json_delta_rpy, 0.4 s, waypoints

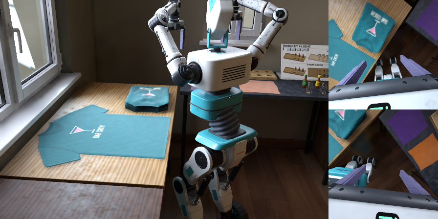R 286 -335 1219, 0 0 -100, 0 -100 0, 128. L 440 1 1169, 0 0 -100, 0 -100 0, 128. Base. Camera -1190 1285 1651, 73 -55 -39, -59 -80 2

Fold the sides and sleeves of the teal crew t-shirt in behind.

{"right": {"position": {"x": 1.2, "y": 1.0, "z": 0.0}}, "left": {"position": {"x": 0.2, "y": 1.0, "z": 0.0}}, "base": {"forward": 10.1, "left": 0.3, "turn_left": 9.6}}
